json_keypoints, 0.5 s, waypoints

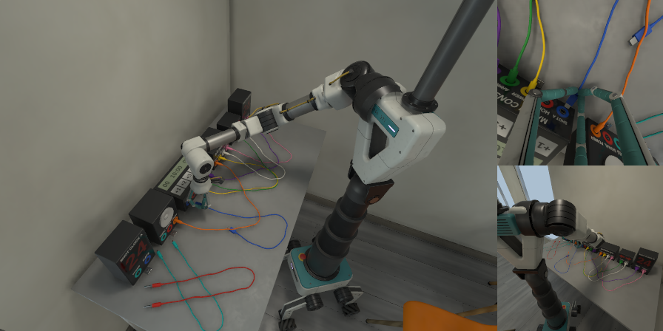R 592 -192 48, 6 -5 -100, 50 87 -1, 0, tips 0 -12 198, 1 1 198, -4 5 197. Base. Camera 576 498 1029, -18 -66 -73, -98 22 4
{"arm": {"points": [584.9, -186.0, 167.2, 587.0, -200.7, 47.7, 597.0, -183.2, 47.4], "thumb": [0.0, -11.9, 198.4], "index": [1.0, 0.7, 197.5], "middle": [-3.9, 5.0, 197.4]}, "base": [0.0, 0.0, 0.000]}

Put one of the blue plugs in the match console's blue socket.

{"arm": {"points": [587.1, -189.0, 160.7, 578.2, -224.5, 41.3, 612.8, -165.2, 40.9], "thumb": [0.0, 19.1, 184.4], "index": [-34.0, -19.9, 175.6], "middle": [29.3, -17.0, 176.6]}, "base": [0.1, 0.1, 0.000]}
